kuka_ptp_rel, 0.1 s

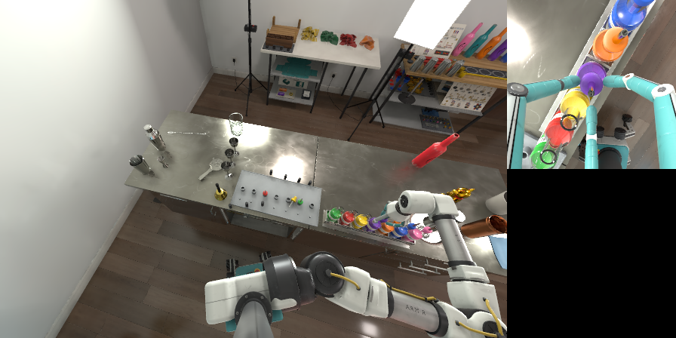R joints 90 124 -94 106 -101 82 8, 181 -682 203, 2 -19 -98, -90 42 -10, 39, tips 0 -24 202, 20 13 202, -26 15 200. Torso joints 540. Base. Camera 35 -24 1148, 49 -8 -87, -17 -98 -1

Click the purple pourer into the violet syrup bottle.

PTP_REL {A1 1.11, A2 -0.72, A3 -0.76, A4 -2.60, A5 1.66, A6 1.33, A7 -1.96}
GRIP(48.0)
SET_thumb({thumb_x 0.0, thumb_y -3.4, thumb_z -1.1})
SET_index({index_x 4.8, index_y 2.7, index_z -1.1})
SET_middle({middle_x -2.7, middle_y 1.5, middle_z 0.0})
SET_torso({t1 1.6})
